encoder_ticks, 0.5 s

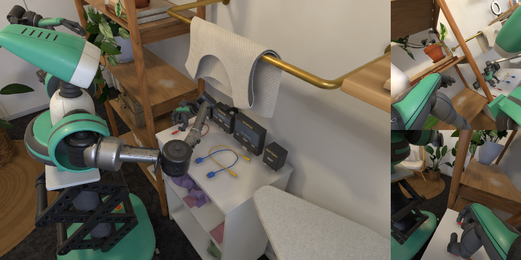R joints 90 32 -80 84 122 -84 -42, 447 -27 92, -40 -7 -91, -17 98 0, 16, tips 17 25 106, 17 69 107, 6 43 74, -10 40 66, -22 39 60. L joints 148 117 -34 127 141 -104 30, 123 316 437, 45 -30 -84, -85 17 -51, 96, tips 15 12 123, 21 -106 124, 4 -106 125, -13 -107 122, -28 -104 102. Torso joints 185. Base. Camera 149 -909 868, 31 70 -65, 91 -42 -2
3077,2409,1138,3000,3440,1095,1569,16,17,25,106,17,69,107,6,43,74,-10,40,66,-22,39,60,3730,3384,1656,3495,3654,865,2384,96,15,12,123,21,-106,124,4,-106,125,-13,-107,122,-28,-104,102,185,0,0,2048

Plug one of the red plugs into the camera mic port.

3061,2355,1131,2953,3421,1112,1564,16,17,25,106,17,69,108,6,44,74,-10,40,67,-21,39,60,3731,3385,1654,3495,3653,865,2383,96,15,12,123,21,-106,124,4,-106,125,-13,-107,122,-28,-104,102,185,0,0,2048
